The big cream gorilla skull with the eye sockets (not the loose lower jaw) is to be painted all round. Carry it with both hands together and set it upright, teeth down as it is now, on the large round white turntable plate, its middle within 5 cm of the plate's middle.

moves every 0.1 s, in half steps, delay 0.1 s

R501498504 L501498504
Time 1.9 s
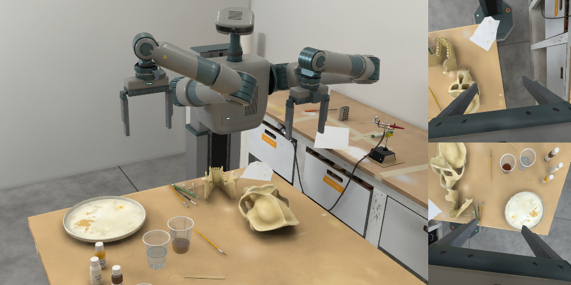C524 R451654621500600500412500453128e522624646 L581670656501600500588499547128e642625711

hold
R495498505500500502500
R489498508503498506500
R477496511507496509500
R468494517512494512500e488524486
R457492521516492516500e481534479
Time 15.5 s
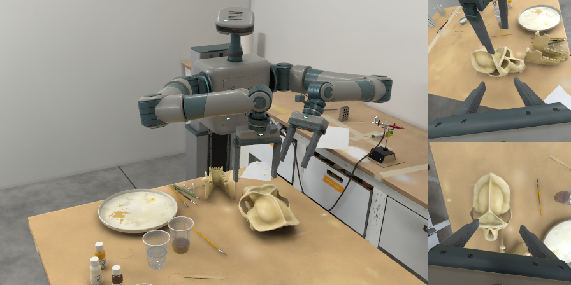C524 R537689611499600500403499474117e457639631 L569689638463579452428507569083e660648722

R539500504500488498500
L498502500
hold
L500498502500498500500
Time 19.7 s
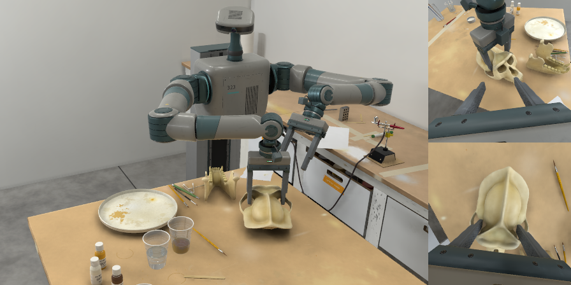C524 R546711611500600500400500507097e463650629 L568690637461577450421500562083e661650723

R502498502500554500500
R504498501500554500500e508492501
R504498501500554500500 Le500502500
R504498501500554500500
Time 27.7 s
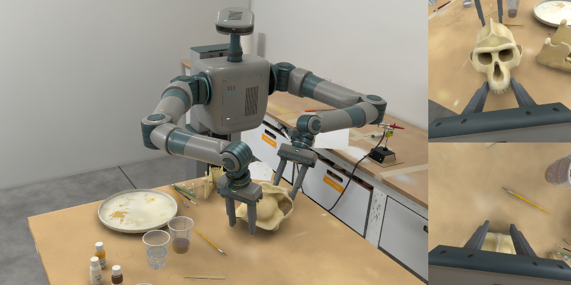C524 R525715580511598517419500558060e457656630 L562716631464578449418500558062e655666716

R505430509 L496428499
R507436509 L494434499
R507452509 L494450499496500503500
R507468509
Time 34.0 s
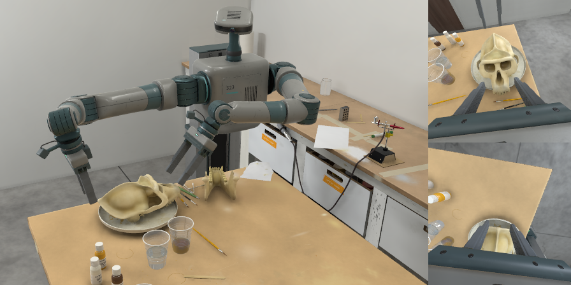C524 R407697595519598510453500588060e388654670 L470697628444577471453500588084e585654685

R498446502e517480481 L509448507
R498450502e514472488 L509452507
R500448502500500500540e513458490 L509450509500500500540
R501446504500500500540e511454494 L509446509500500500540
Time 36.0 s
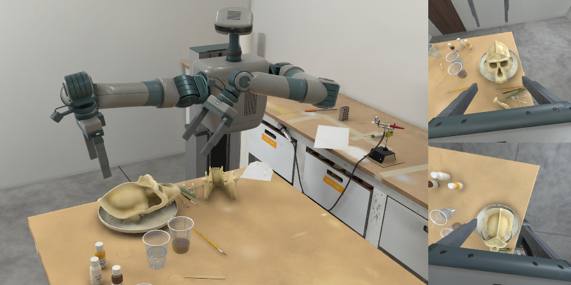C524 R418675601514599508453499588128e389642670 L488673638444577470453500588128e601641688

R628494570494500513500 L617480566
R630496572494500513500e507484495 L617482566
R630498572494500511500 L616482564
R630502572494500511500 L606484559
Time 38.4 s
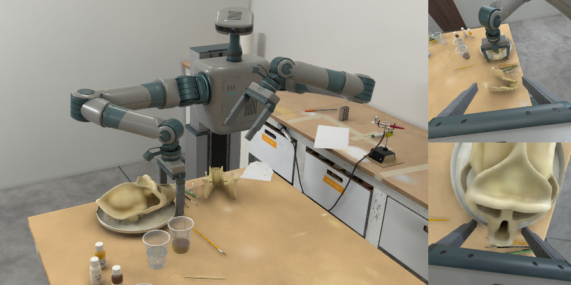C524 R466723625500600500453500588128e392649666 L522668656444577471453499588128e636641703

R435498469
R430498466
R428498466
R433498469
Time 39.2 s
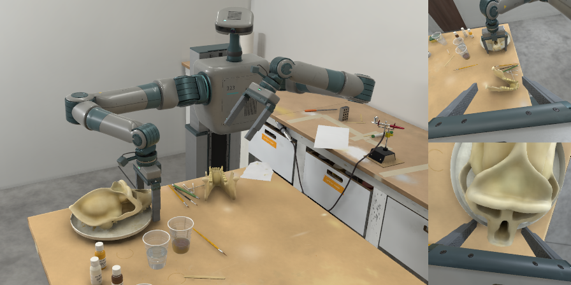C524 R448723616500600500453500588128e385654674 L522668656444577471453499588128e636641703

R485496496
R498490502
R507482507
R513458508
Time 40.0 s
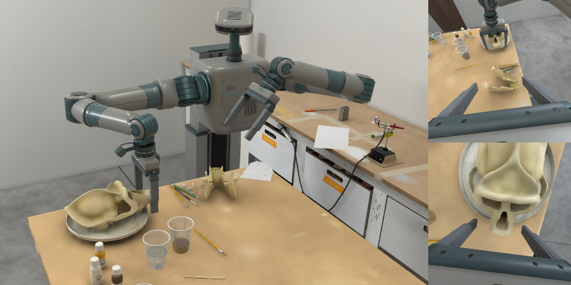C524 R448713616500600500453500589128e385653674 L522668656444577471453499588128e636641703

R518354512
R516364512
R514382512
R512406510
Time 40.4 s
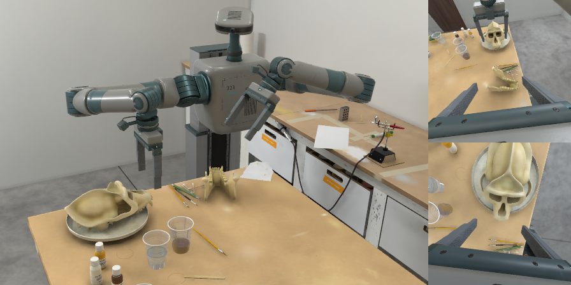C524 R451690618500600500453500589128e388645671 L522668656444577471453499588128e637641703

R509430509
R507456505
hold
R503490504
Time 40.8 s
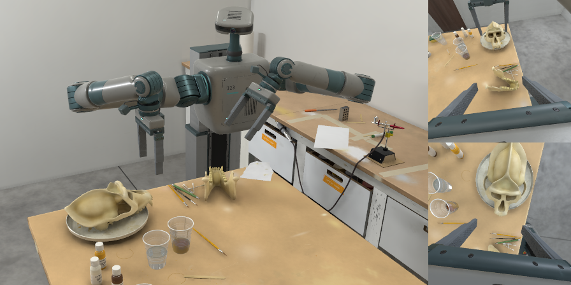C524 R452681618500600500453500589128e390642669 L522668656444577471453499588128e636641703

hold
hold
hold
hold
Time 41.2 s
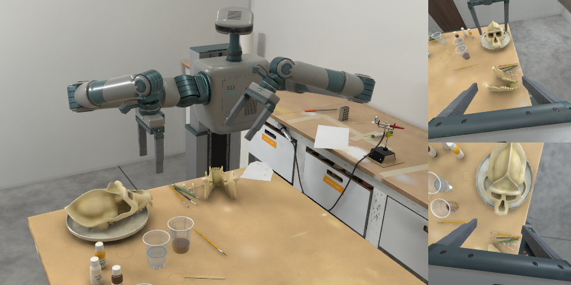C524 R452681618500600500453500589128e390642669 L522668656444577471453499588128e636641703

hold
hold
hold
hold
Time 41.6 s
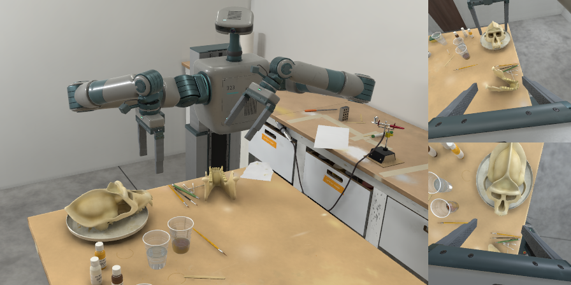C524 R452681618500600500453500589128e390642669 L522668656444577471453499588128e636641703

done
